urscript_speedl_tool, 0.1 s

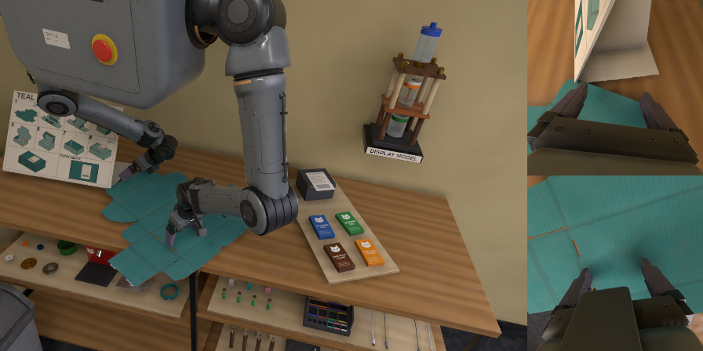R -177 815 806, -18 97 18, 68 -1 73, 90. L -418 787 1084, -69 70 19, 40 15 90, 94. Base. Camera 836, 6 57 82, 99 -10 0

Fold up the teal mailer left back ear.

speedl(in_tool([0.000, 0.000, 0.000, 0.00, 0.00, 0.00]), a=5) # right
rq_move(11) # right
speedl(in_tool([0.000, 0.000, 0.000, 0.00, 0.00, 0.00]), a=5) # left
rq_move(0) # left
set_base([0.000, 0.000, 0.00])
